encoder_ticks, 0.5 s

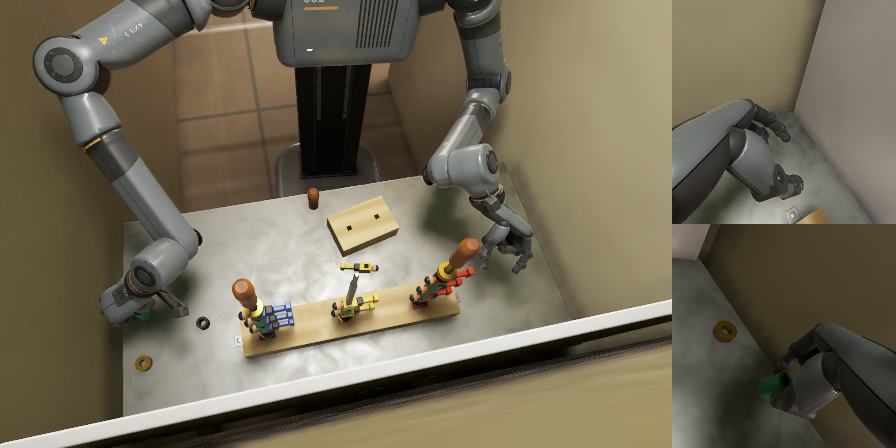R joints 47 74 -81 94 41 -75 113, 544 -484 56, -13 -10 -99, 40 -91 4, 8, tips 15 27 123, 25 59 125, 6 44 70, -13 40 61. L joints 1 30 -25 121 -18 -91 132, 543 279 167, 66 -16 -73, -9 -99 14, 29, tips 17 -15 123, 26 -78 125, 6 -43 75, -13 -40 66. Torso joints 615. Camera 770 -117 949, -40 8 -91, 10 99 4
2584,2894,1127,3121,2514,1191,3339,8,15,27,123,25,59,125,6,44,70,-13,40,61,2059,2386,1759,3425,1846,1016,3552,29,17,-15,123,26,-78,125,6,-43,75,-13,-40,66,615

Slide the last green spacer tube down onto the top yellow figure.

2644,2925,1136,3286,2512,1095,3311,0,19,43,119,24,44,119,6,44,65,-13,41,58,2060,2386,1759,3425,1846,1016,3552,29,17,-15,123,26,-78,125,6,-44,74,-13,-40,66,615
